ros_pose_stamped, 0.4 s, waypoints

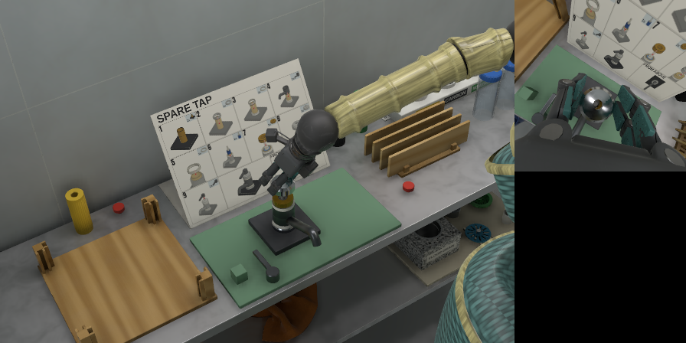R 680 210 180, 46 21 -86, 42 -91 1, 56. Camera -526 696 1390, 69 -25 -67, -38 -92 -5
pose: {position: {x: 0.6803, y: 0.2098, z: 0.1805}, orientation: {x: -0.942, y: -0.209, z: -0.256, w: 0.053}}
gripper: {position: 0.0560}

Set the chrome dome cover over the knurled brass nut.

pose: {position: {x: 0.6792, y: 0.2103, z: 0.1693}, orientation: {x: -0.942, y: -0.211, z: -0.256, w: 0.054}}
gripper: {position: 0.0464}
